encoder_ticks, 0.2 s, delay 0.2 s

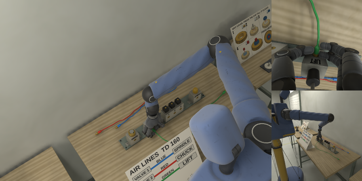R joints 87 35 -117 109 -63 -11 67, 651 -162 44, 0 0 -100, -10 99 0, 15, tips 0 -20 158, 15 18 159, -15 17 159. Torso joints 891. Base. Camera -131 388 1675, 54 -31 -78, -60 -80 -9
3043,2442,714,3292,1326,1919,2806,15,0,-20,158,15,18,159,-15,17,159,891,0,0,2048

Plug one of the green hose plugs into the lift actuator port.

3050,2444,715,3305,1320,1921,2818,24,0,-23,159,15,22,160,-15,25,161,892,0,0,2048
